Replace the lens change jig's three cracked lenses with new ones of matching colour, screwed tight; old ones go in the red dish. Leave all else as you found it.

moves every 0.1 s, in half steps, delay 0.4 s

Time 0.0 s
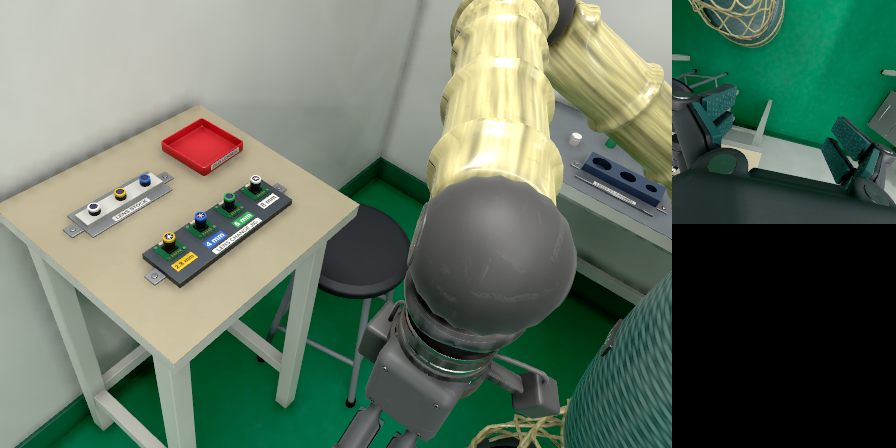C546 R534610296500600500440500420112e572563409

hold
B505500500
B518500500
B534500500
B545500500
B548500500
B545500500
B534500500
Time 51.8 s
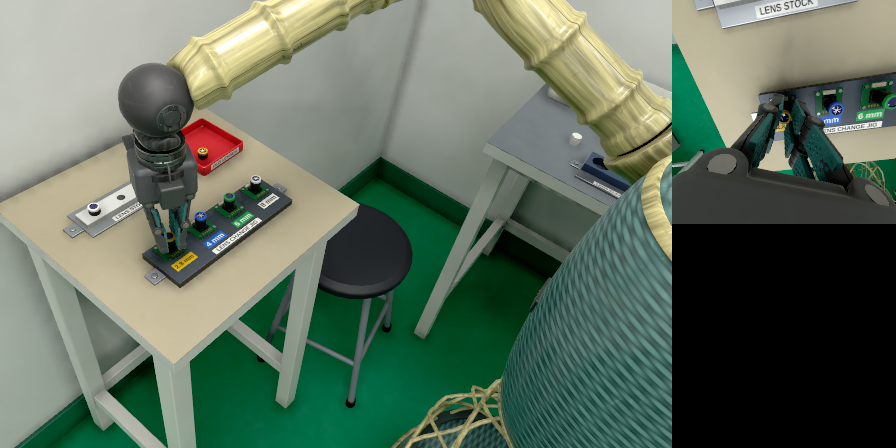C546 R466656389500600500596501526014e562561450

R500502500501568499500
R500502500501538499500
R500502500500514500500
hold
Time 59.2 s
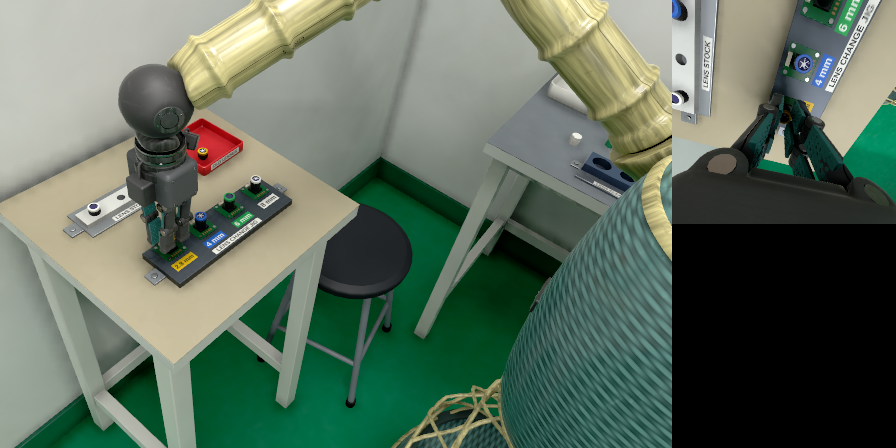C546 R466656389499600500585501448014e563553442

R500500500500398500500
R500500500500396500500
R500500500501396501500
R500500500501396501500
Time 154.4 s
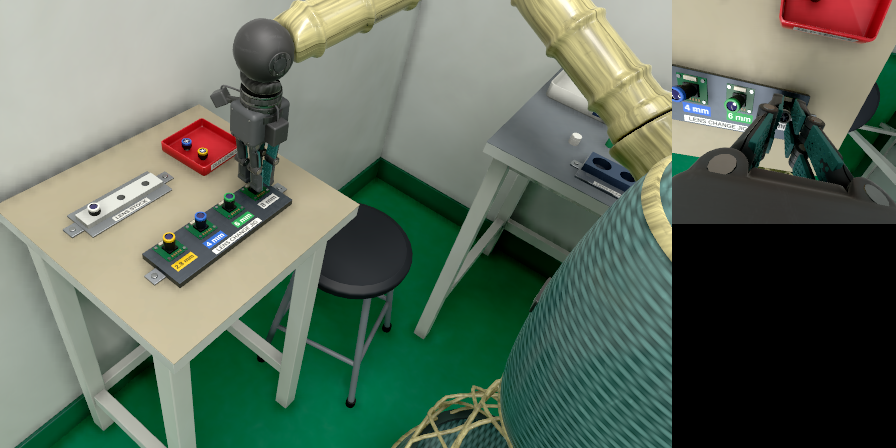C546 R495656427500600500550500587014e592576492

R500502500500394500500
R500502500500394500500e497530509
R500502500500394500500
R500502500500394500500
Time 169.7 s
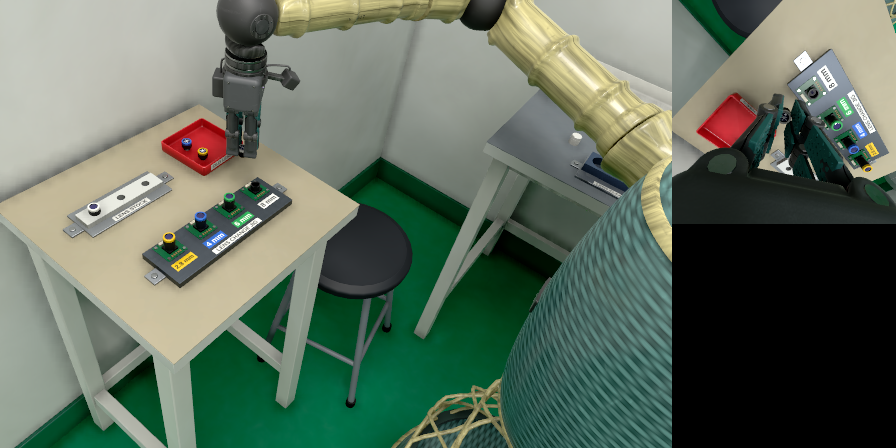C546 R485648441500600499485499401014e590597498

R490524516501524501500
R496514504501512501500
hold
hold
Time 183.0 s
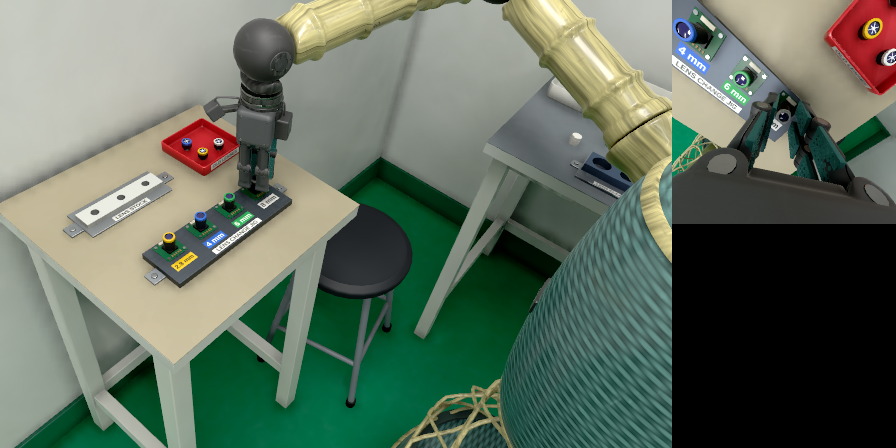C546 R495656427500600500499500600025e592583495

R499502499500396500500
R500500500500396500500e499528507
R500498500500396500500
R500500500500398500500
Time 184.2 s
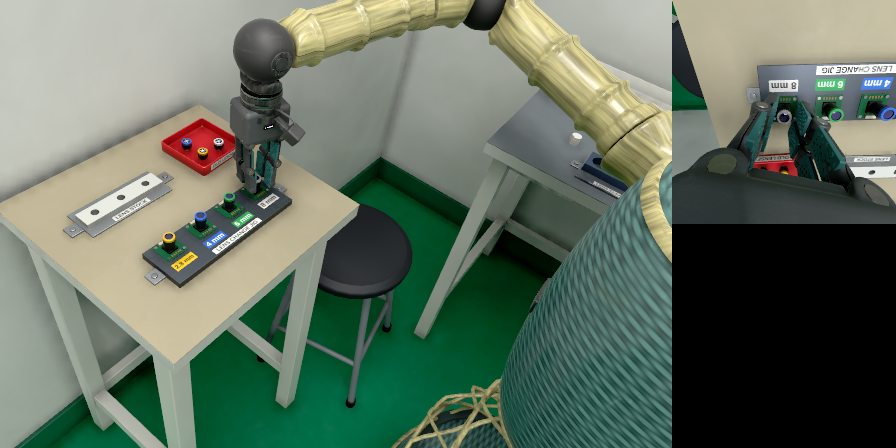C546 R495656427500600500430500429025e591597499

R501500499501488501500
R500500500500542500500
R500500500499578499500e501490499
R500500500500598500500
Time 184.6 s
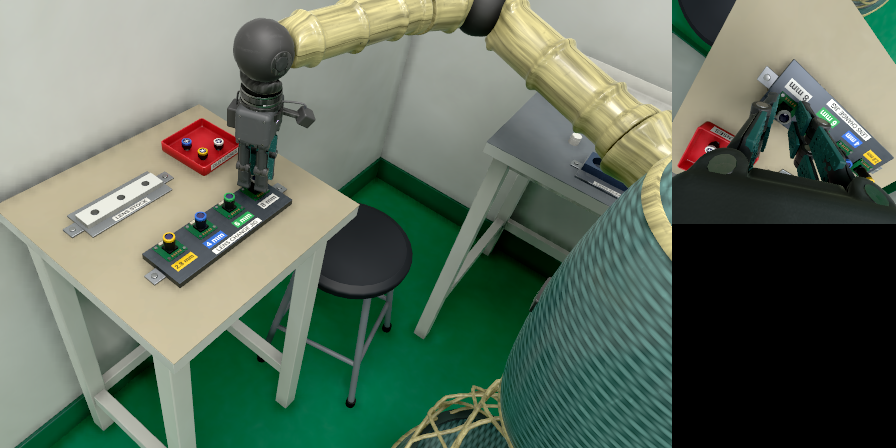C546 R495656427500600500487500401024e590600499

R500500500500604500495e500488497
R500500500500604500500
R500500500500604500500
R500500500500604500500
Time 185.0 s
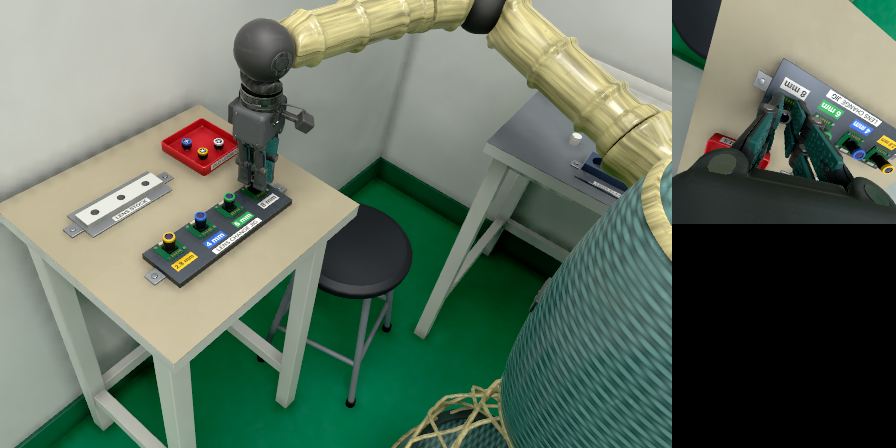C546 R495656427500600500442500419014e591598499

R500500500499602499500e500488497
R500500500500602500500
R500500500500604500500
R500500500500604500500
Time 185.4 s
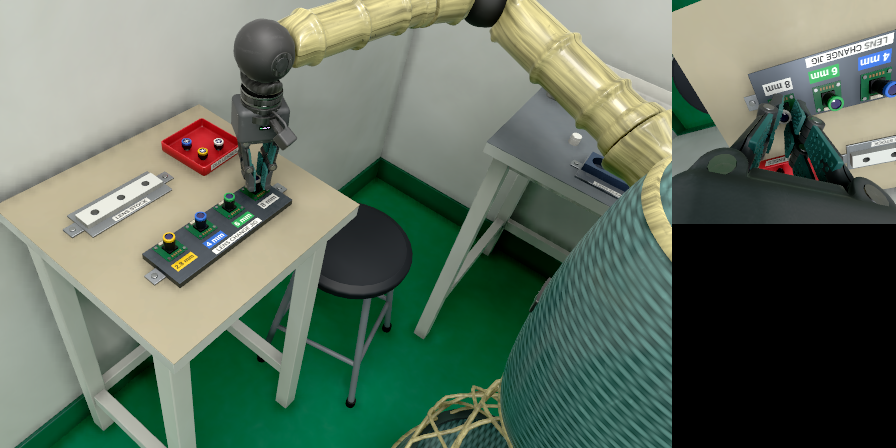C546 R495656427500600500401500484014e591594498

R500500500500604500500e504478496
R500500500500604500500
R500500500500604500500
R500500500500604500500e504478496
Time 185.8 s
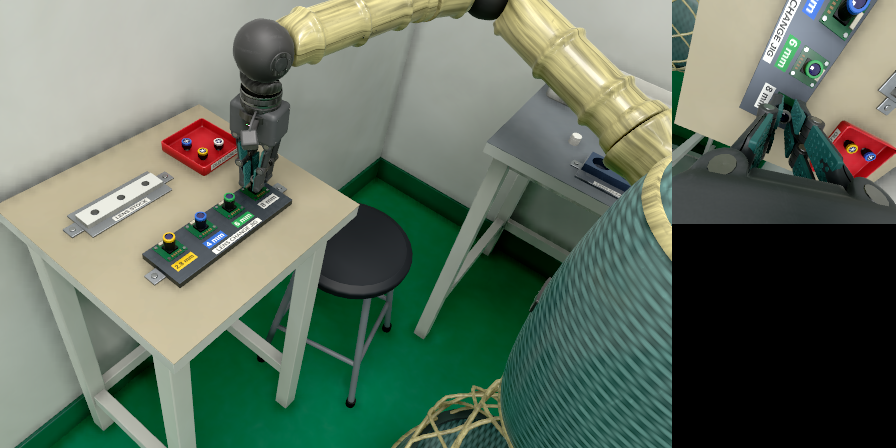C546 R495656427500600500425500566014e591589497

R500500500500604500500
R500500500500604500500
R501500499500604500500e501478493
R501500499500604500500
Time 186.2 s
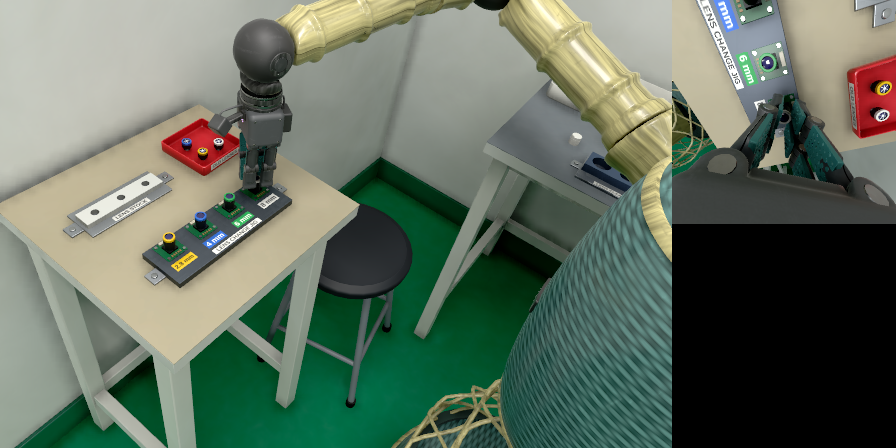C546 R495656427500600500483500599014e592584495

R500500500500604500500
R500500500500604500500
R500500500500604500500
R500500500500604500500e503472489
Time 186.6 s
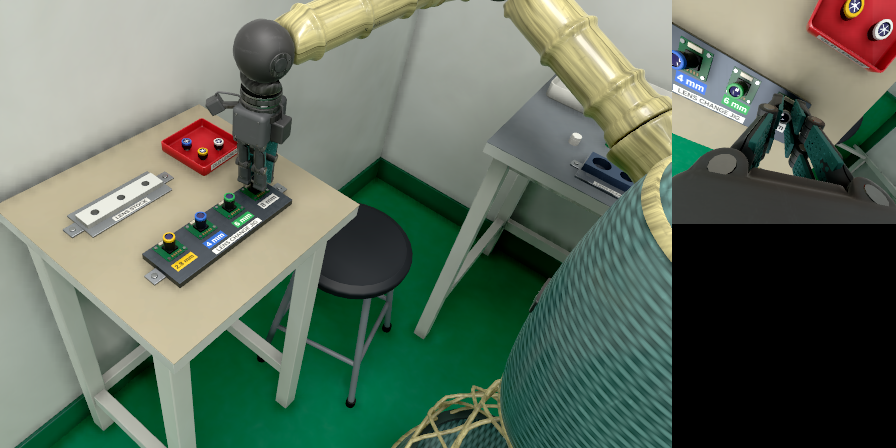C546 R495656427500600500558500582014e592579494

R500500500500602500500
R500500500500600500500
R500500500500590500500
R500500500500572500500
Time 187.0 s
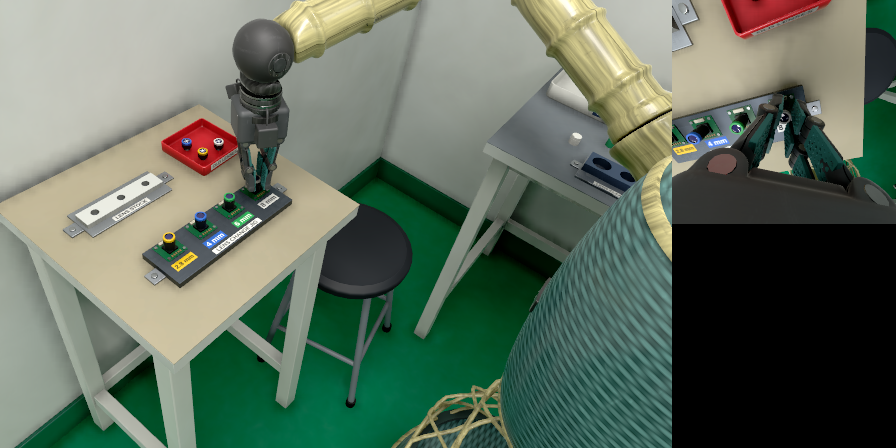C546 R495656427500600500600500507014e592572491

R500500500500540500500
R500500500500514500500
hold
hold
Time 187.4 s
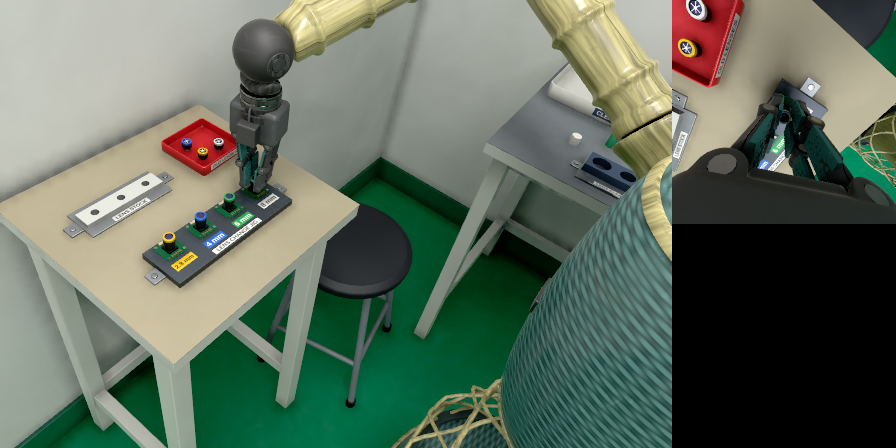C546 R495656427500600500588500453014e592565487

R500500500500470500511
R500500500500440500500e500528517
R500500500500418500500
R501500499500404500500
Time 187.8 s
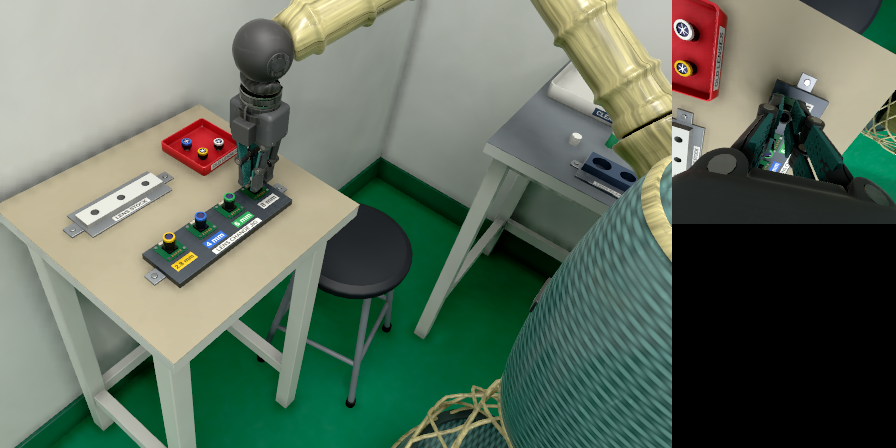C546 R495656427500600500585500448014e592564487

R500500497500398500500
R500500497500396500500
R500500500500396500500e500538517
R500500500500396500500
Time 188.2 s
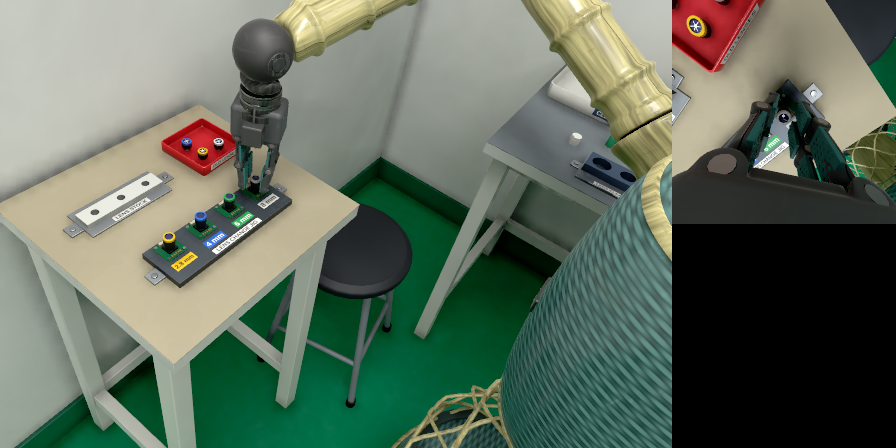C546 R495656427500600500600500502025e592570490

R500500500500396500500
R500500500500396500500
R500500500500398500500
R500502500500396500500e496534510
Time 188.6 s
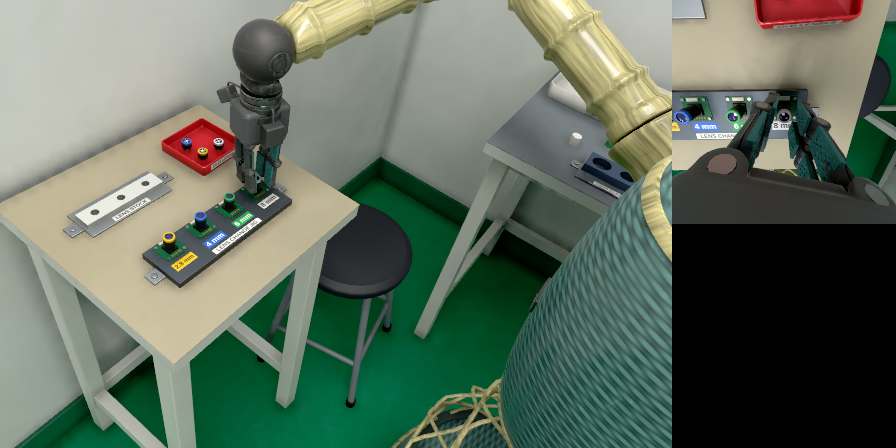C546 R495656427500600500569500572025e592578493

R499500499500396500500
R500500500500396500500
R501498499500396500500
R501500499500396500500
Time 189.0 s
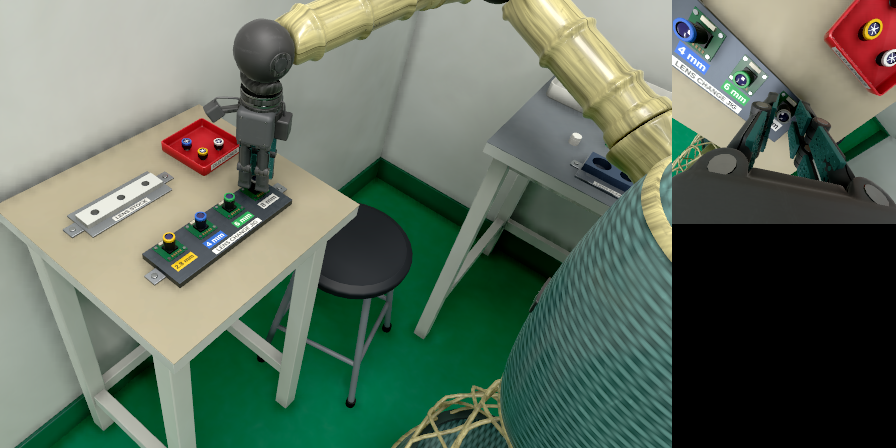C546 R495656427500600500498500600025e592584495

R499500499500396500500e499526507
R500500500500396500500
R500500500500396500500
R500500500500396500500e500520506
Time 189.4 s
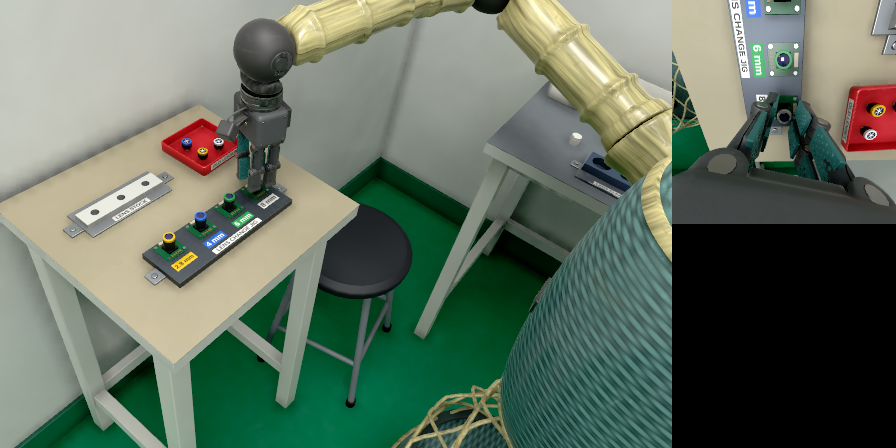C546 R495656427500600500422500562025e592589497

R500500500500396500500
R500500500500396500500e497520503
R500500500501396501500
R499500499501396501500e497520503
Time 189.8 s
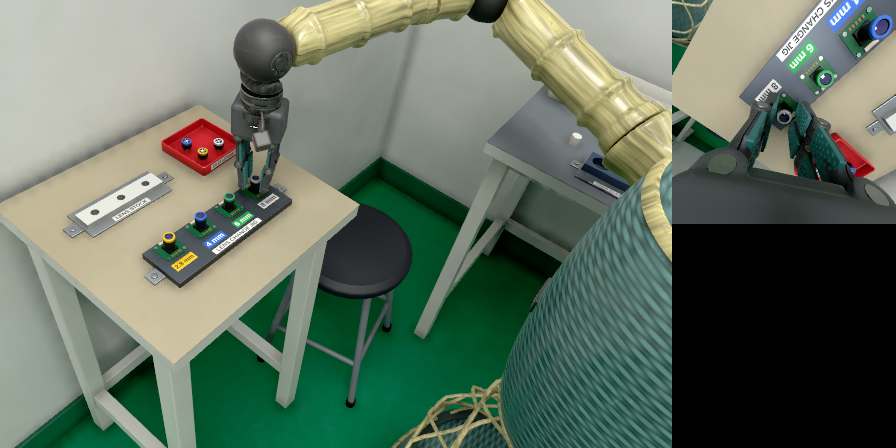C546 R495656427500600500401500489025e591593498

R501500499500396500500
R501502499501400499500
R500500500500412500500
R499498499500434500485e499514501
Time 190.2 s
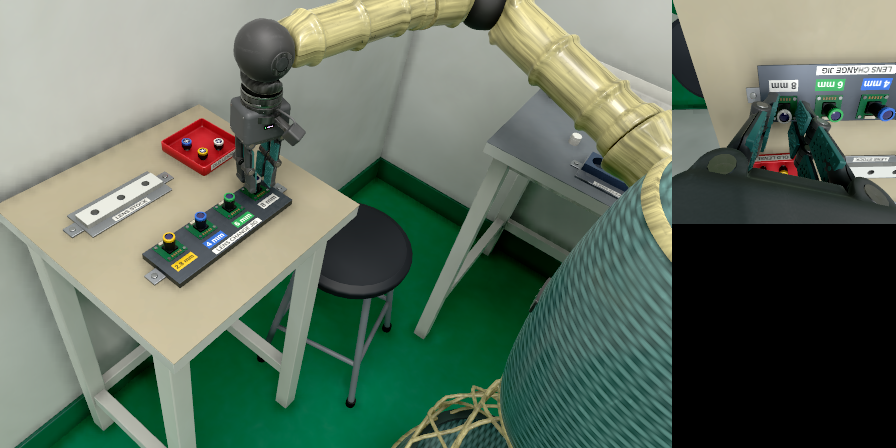C546 R495656427499600500431500428025e591598499

R500500500500488500500
R501500499500542500500
R501498499500578500500
R500498500500596500500e500486497
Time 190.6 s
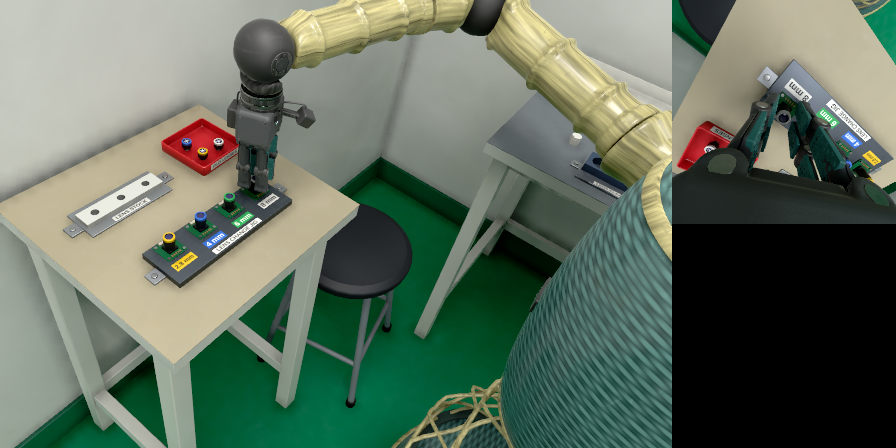C546 R495656427500600500488500401025e590601499

R500498500500604500495
R500498500500604500500
R500498500500604500500e499486496
R500498500500606500500
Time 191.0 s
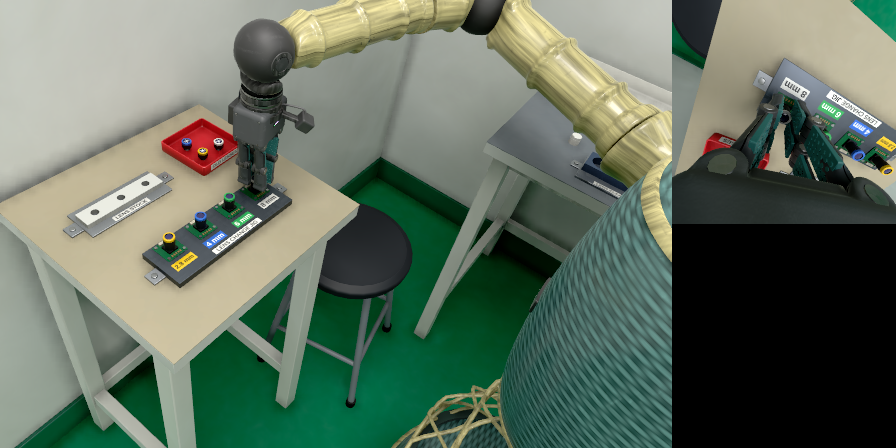C546 R495656427500600500442500418014e591599499

R500498500500606500500
R500500500500604500500
R500498500499604499500
R500498500499604499500e501484496
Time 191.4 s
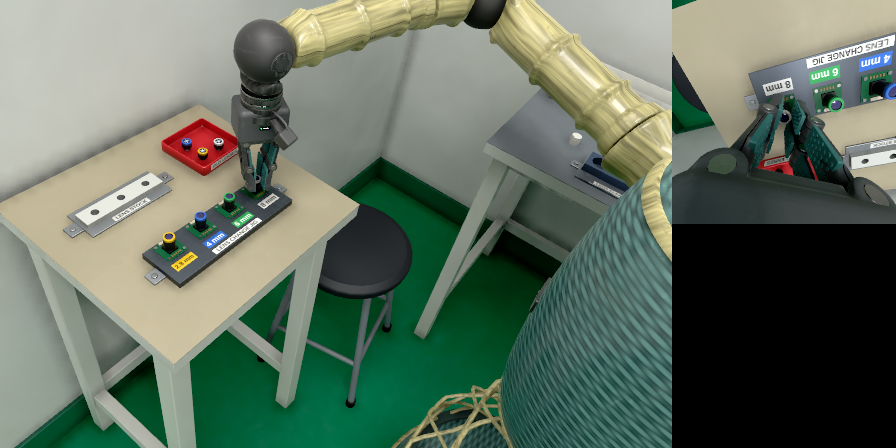C546 R495656427500600500401500483014e591595498

R500500500500604500500
R501500499500604500500
R501500499500604500500
R500500500500604500500e500482494
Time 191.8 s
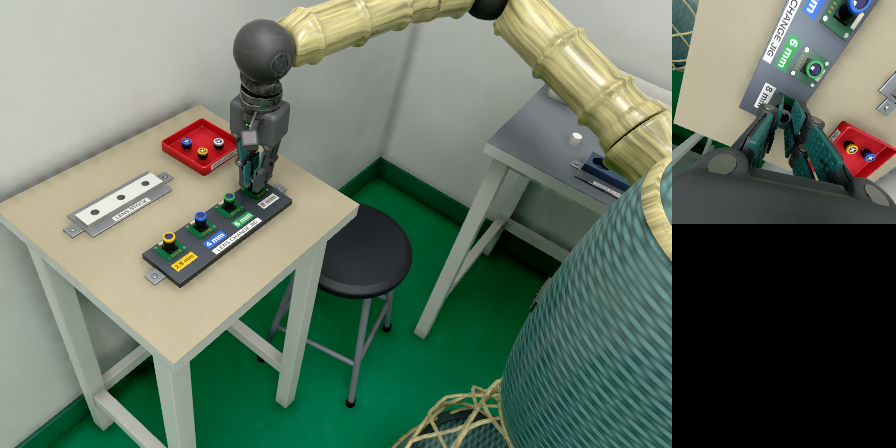C546 R495656427500600500418500558014e591590497

R500500500500604500500
R500498500500604500500
R501500499500604500500
R501500499500604500500
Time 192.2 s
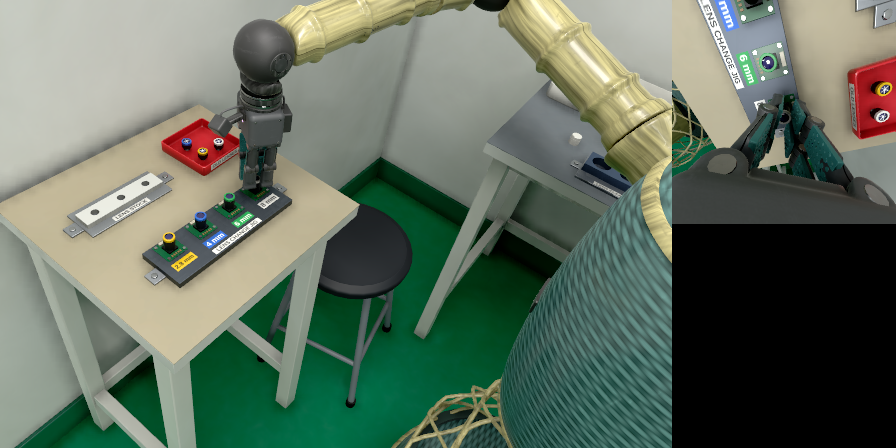C546 R495656427500600500483500598014e592585496

R501500499500604500500e501474490
R500500500500604500500
R500500500500604500500
R500500500500604500500
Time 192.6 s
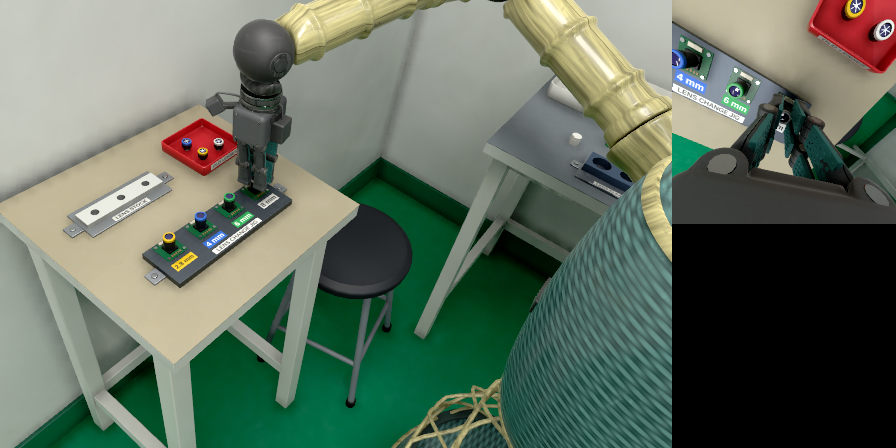C546 R495656427500600500557500582014e592579494

R500500500500604500500e501472487
R500500500500602500500
R500500500500590500500
R501500499500570500500
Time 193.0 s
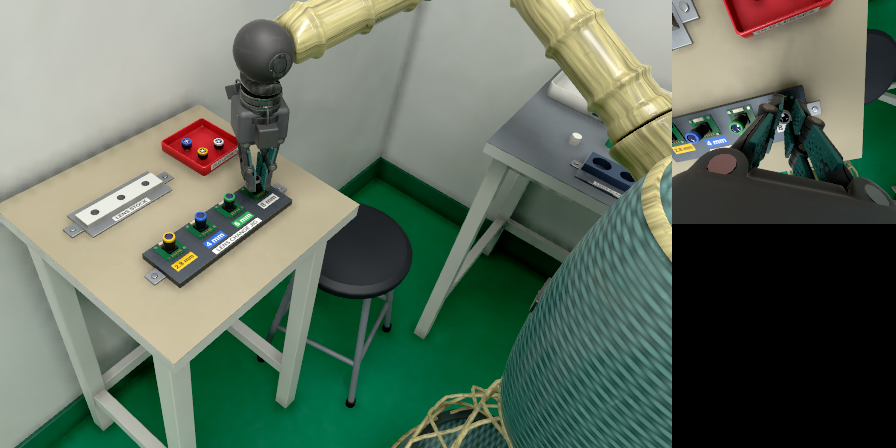C546 R495656427500600500598500518014e592572491

R500500500500540500500
hold
hold
R500498500500472500511
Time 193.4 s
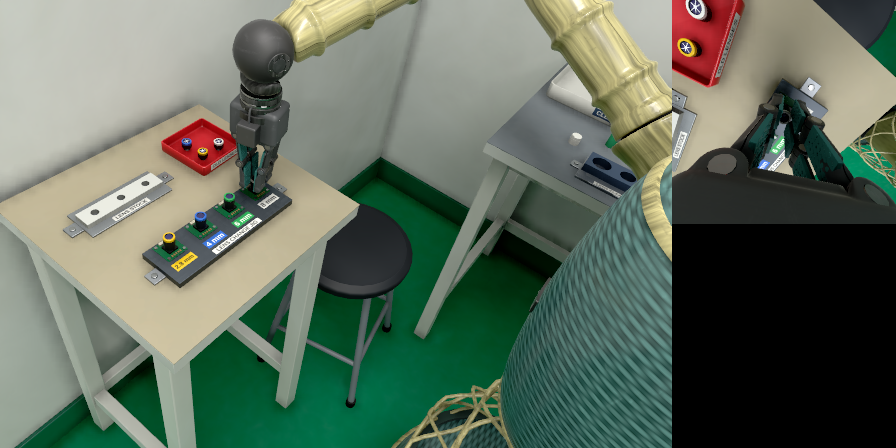C546 R495657427500600500589500453014e592566488

R501498499500440500500
R501500499500418500500e500534520
R500500500500404500500
R499500501500398500500
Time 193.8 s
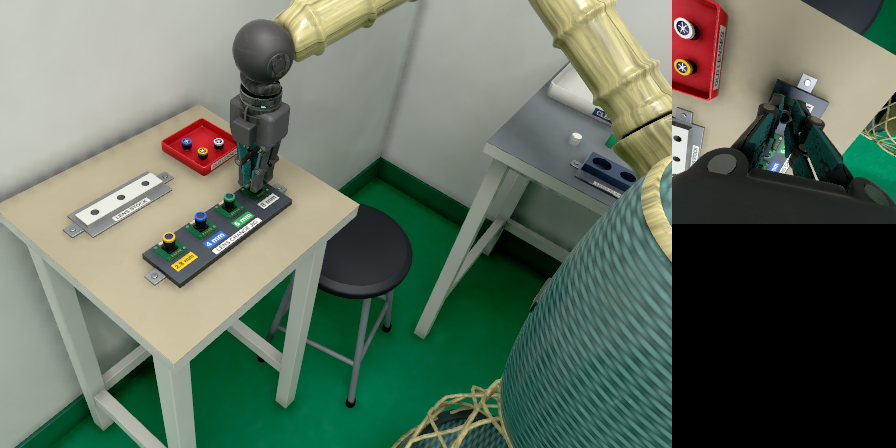C546 R495656427500600500590500456016e592566488

R499500499500396500500
R500500497500396500500
R500500500500396500500e502534516
R500500500500396500500
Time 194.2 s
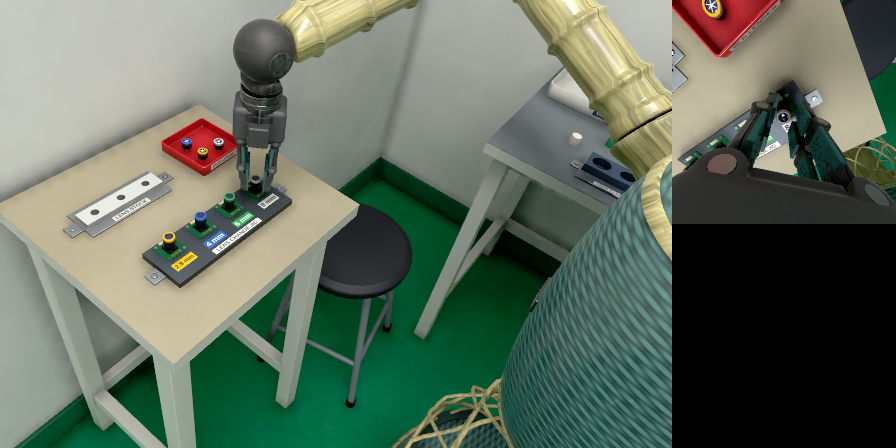C546 R495656427500600500597500522025e592573491

R500500500500396500500
R499500499500396500500
R501500499500396500500e500530511
R501500499500396500500
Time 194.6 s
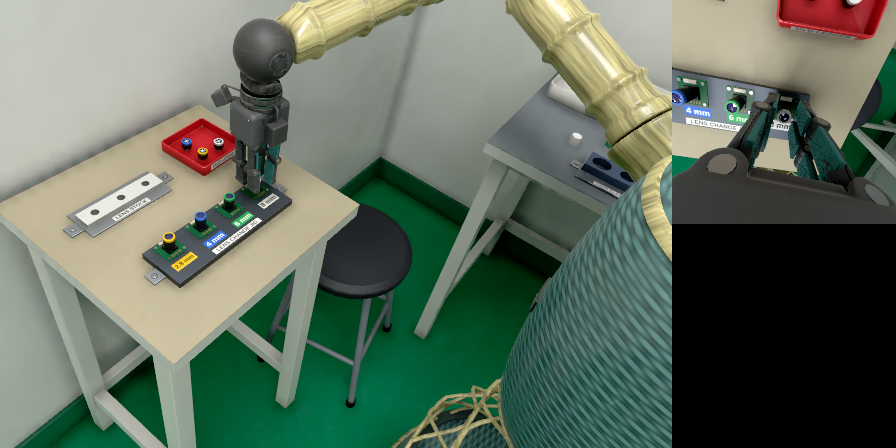C546 R495656427500600500553500585025e592580494

R500502500500396500500
R500500500500398500500
R500500500500398500500e499526507
R500500500500396500500
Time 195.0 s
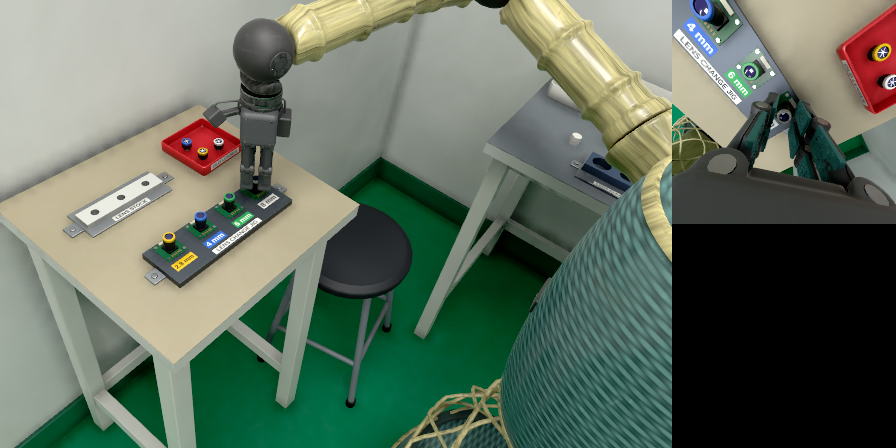C546 R495656427500600500468500595025e592586496

R500500500500396500500
R500498497500396500500e497526506
R500500500500398500500
R500500500500396500500
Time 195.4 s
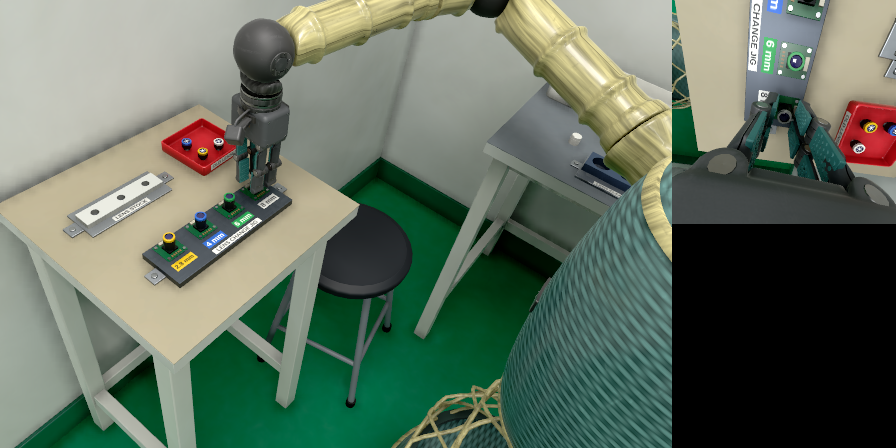C546 R495656427500600500411500545025e591591497

R500500500501396501500
R500500497501396501500
R500500500500396500500e497524503
R500500500500396500500
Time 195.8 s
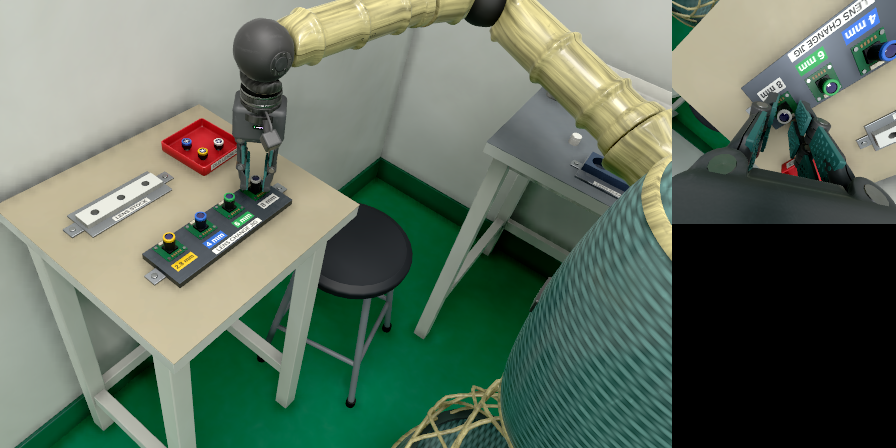C546 R495656427500600500402500478025e591595498

R500500500500398500500
R500498497500410500500
R500500497500434500485
R500502500500488500500
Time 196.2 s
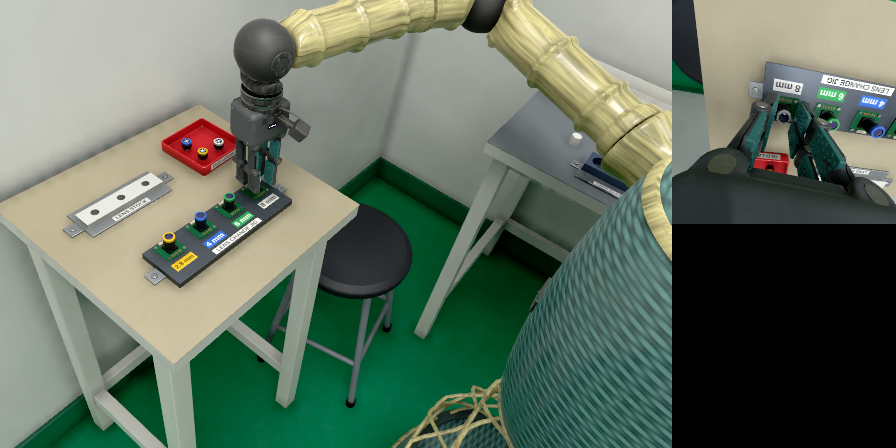C546 R495657427500600500446500416025e591599499

R501500501500542500500e500500500
R501500499501580499500
R500500500500598500500
R500500500500602500495
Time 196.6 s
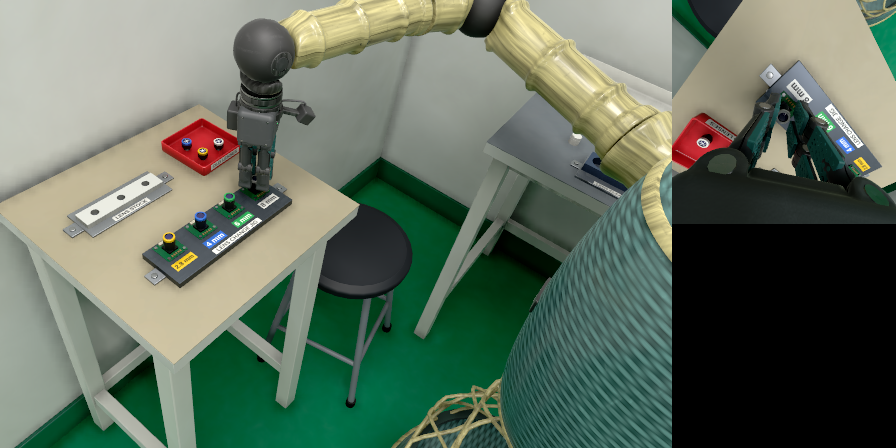C546 R495656427500600500486500401014e591600499

R500500500500604500500e500488497
R500500500500604500500
R500500500500604500500
R500500500500604500500
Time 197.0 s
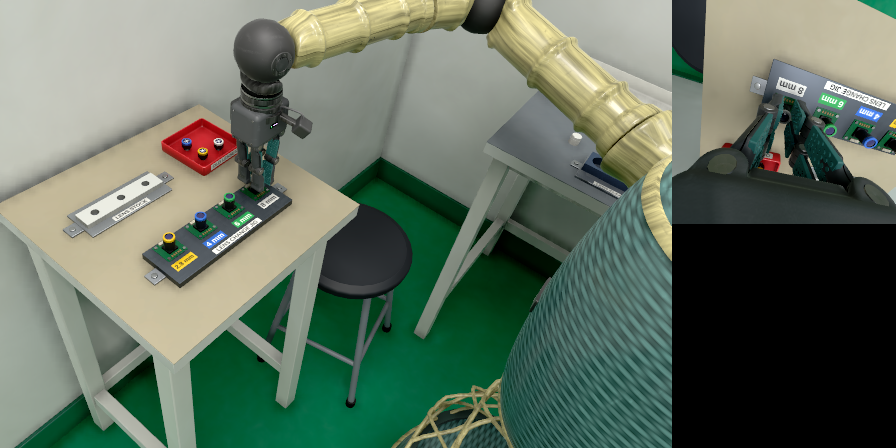C546 R495656427500600500427500431014e591597499

R500500500500604500500e503482497
R500500500500604500500
R500500500499604499500
R500500500500604500500e503482497
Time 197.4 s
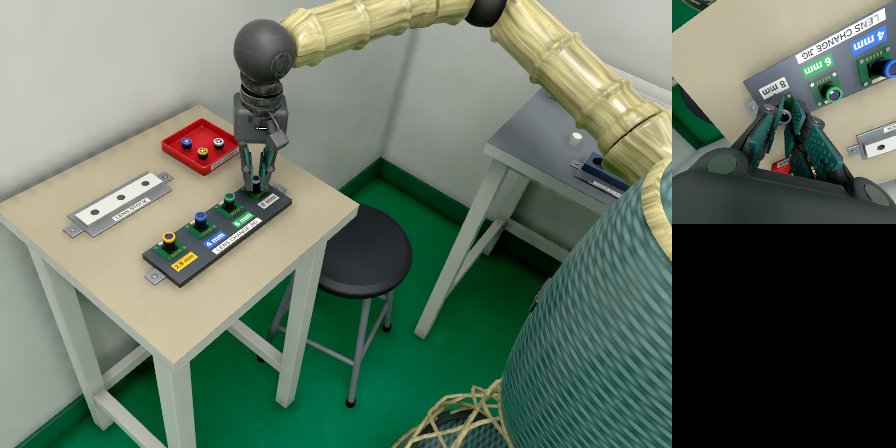C546 R495656427500600500400500502014e591593498

R501500499500602500500
R500500500500604500500
R501500499500604500500
R500500500500604500500e503478494
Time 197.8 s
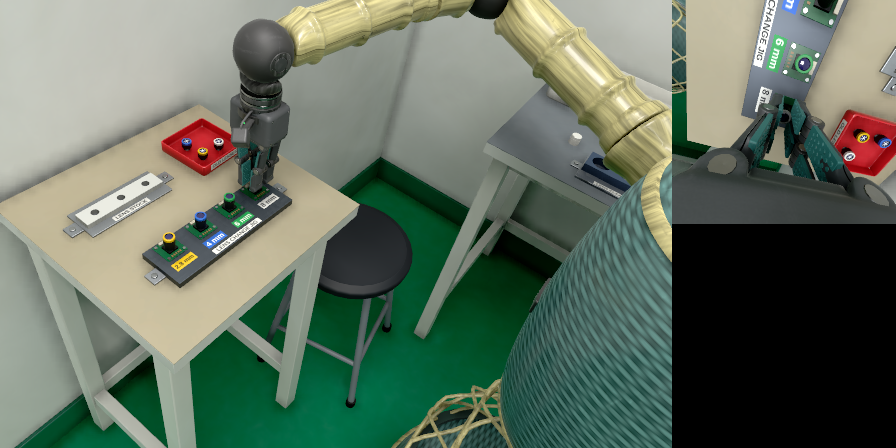C546 R495656427500600500431500572014e591590497

R500500500500604500500
R500500500500604500500
R501500499500604500500
R501500499500604500500e503476491
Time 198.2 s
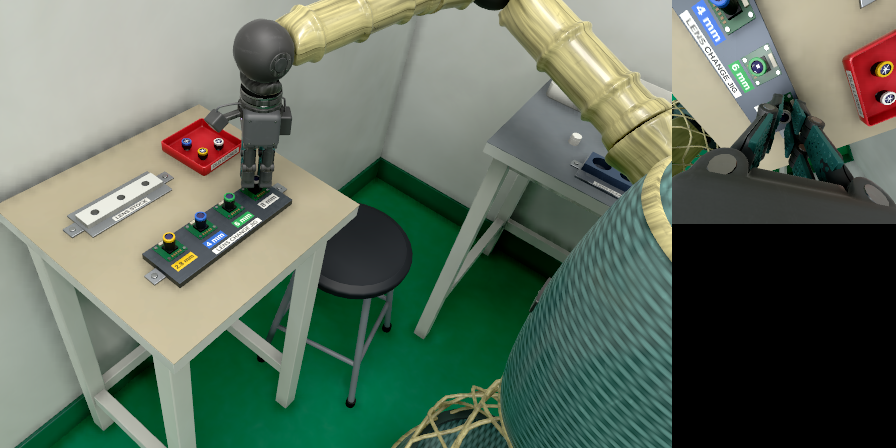C546 R495656427500600500502500600014e592584495

R500500500500604500500
R500500500500604500500
R500500500500604500500
R500500500500604500500e503472489
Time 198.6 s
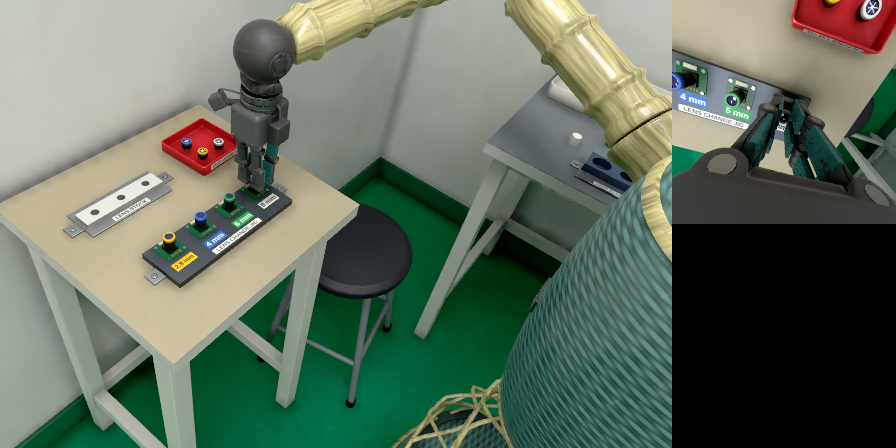C546 R495656427500600500572500570014e592578493

R501500499500602500500
R500500500500588500500
R500500500500572500500
R500500500500540500500
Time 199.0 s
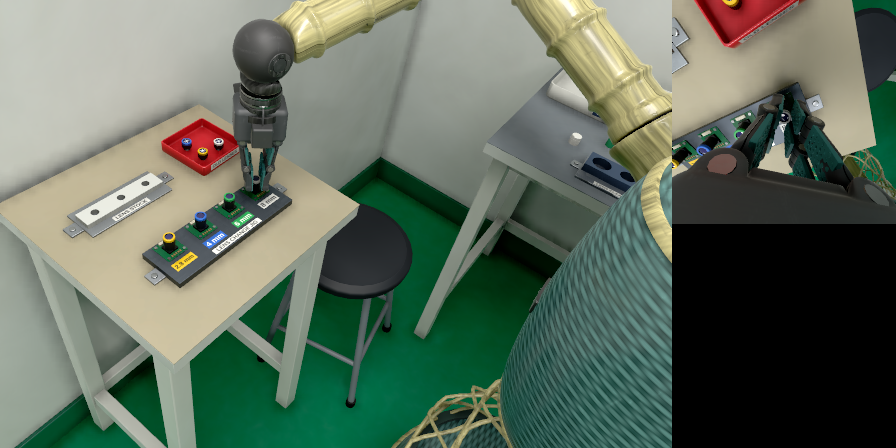C546 R495656427500600500600500498014e592572490

R500500500500514500500
hold
hold
R501500499500470500511
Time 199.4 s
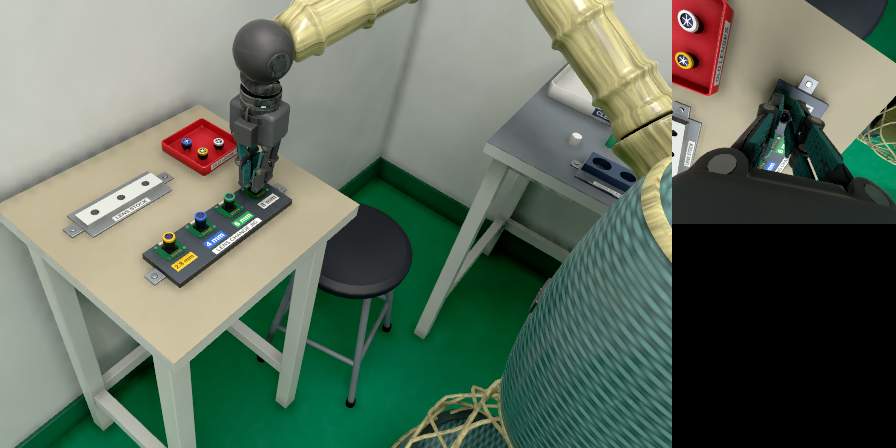C546 R495656427500600500586500449014e592566488

R501500499500440500500
R500500500500418500500e499534518
R500498500500404500500
R500500500500398500500
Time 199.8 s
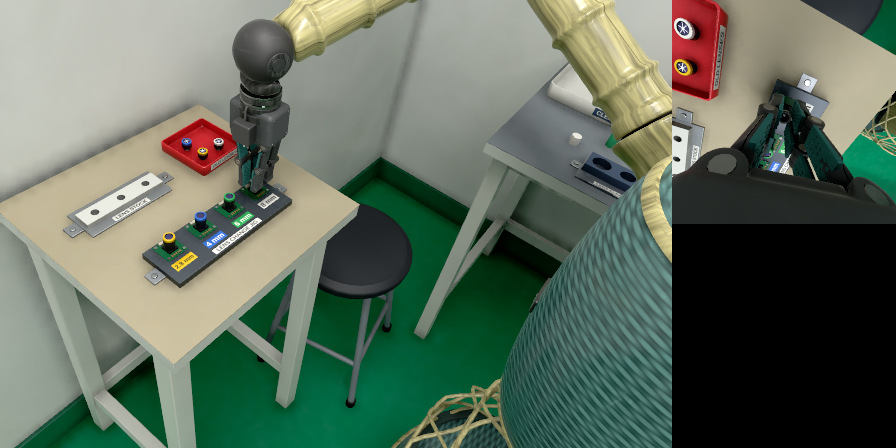C546 R495656427500600500590500456014e592567488

R499500499500396500500
R500500497500396500500e499536516
R500500500500396500500
R500500500500396500500
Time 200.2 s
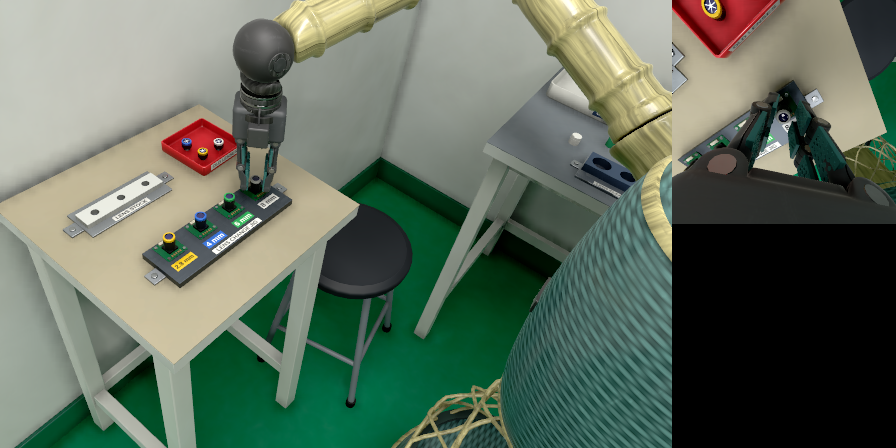C546 R495656427500600500597500523025e592574492

R500500500500396500500
R501502499500396500500
R500500500500396500500e499530510
R500500500500396500500
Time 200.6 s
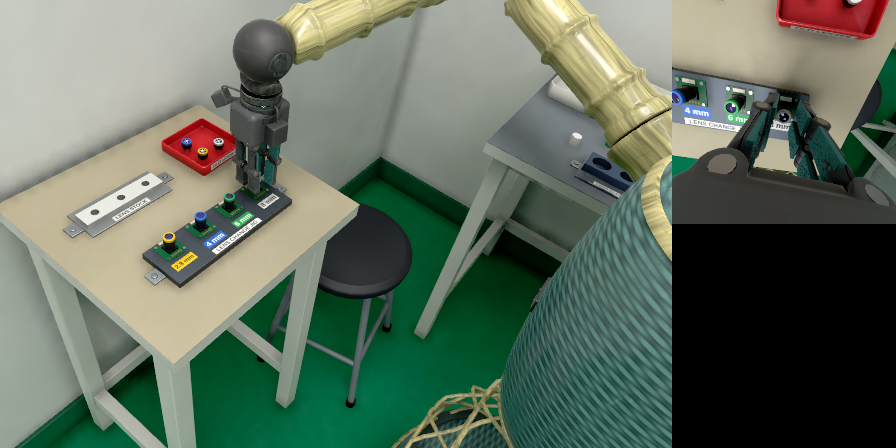C546 R495656427500600500553500585025e592580494

R499500499500396500500
R500500497500398500500
R501500499500398500500e499526507
R500500500500396500500
